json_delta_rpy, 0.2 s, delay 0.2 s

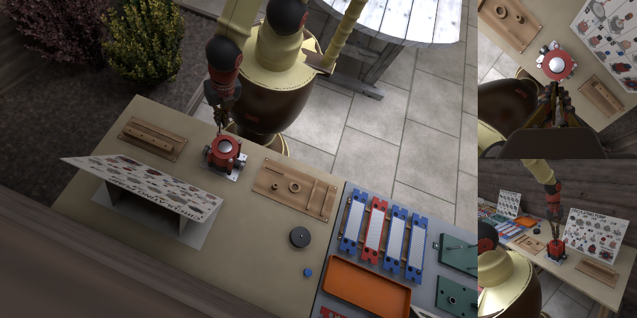R 389 -59 1021, 0 0 -100, 73 -69 0, 4. Base. Camera 827 124 1756, -41 -9 -91, -39 92 8

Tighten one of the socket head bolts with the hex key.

{"arm": {"position": {"x": -0.6, "y": -2.2, "z": 0.0}, "rotation": {"roll": 0.1, "pitch": 0.0, "yaw": -25.6}, "grip": 0.00}}
